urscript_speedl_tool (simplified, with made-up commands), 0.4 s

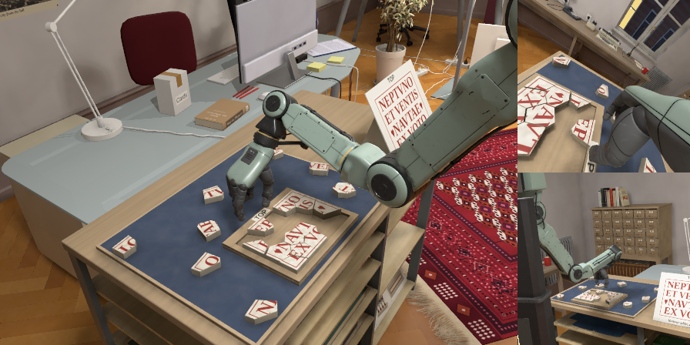R -51 699 908, 1 100 -1, -76 0 -65, 38, tips 20 17 148, 19 95 150, 8 53 85, -13 49 77. Base. Camera 777, -3 55 84, 100 5 0

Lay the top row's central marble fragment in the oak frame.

speedl(in_tool([-0.160, 0.005, -0.001, 0.00, 0.00, 1.58]), a=5)
rq_move(170)
set_thumb([0.000, 0.000, 0.000])
set_index([0.000, 0.000, 0.000])
set_middle([0.000, 0.000, 0.003])
set_ring([0.000, 0.000, 0.000])
set_base([0.000, 0.000, 0.000])
